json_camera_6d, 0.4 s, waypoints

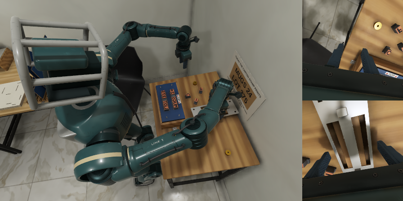R 350 46 881, 14 53 84, 18 82 -54, 110. L 194 -223 974, 14 53 84, 29 79 -55, 42. Base. Camera 856, -14 -53 -84
{"right": {"position": [0.350, 0.046, 0.881], "rotation": [0.975, -0.221, -0.019, 0.176, 0.821, -0.543], "gripper": 0.110}, "left": {"position": [0.194, -0.223, 0.974], "rotation": [0.946, -0.321, 0.048, 0.294, 0.785, -0.545], "gripper": 0.042}, "base": [0.000, 0.000, 0.000]}

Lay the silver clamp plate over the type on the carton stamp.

{"right": {"position": [0.351, 0.053, 0.896], "rotation": [0.976, -0.215, -0.024, 0.168, 0.823, -0.543], "gripper": 0.110}, "left": {"position": [0.194, -0.223, 0.974], "rotation": [0.946, -0.321, 0.048, 0.293, 0.785, -0.545], "gripper": 0.042}, "base": [0.000, 0.000, 0.000]}
